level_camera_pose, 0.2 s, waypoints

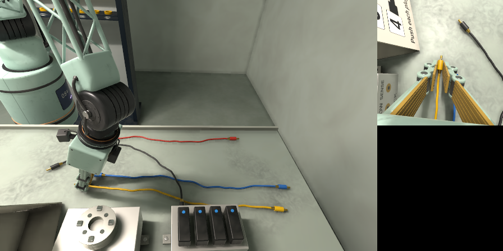R -286 570 362, -39 92 4, 10 0 99, 14. Camera 599, 4 66 75, 100 -6 0
R428642341461592504510500599014

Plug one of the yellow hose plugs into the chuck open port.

R428642341461592504510500599000
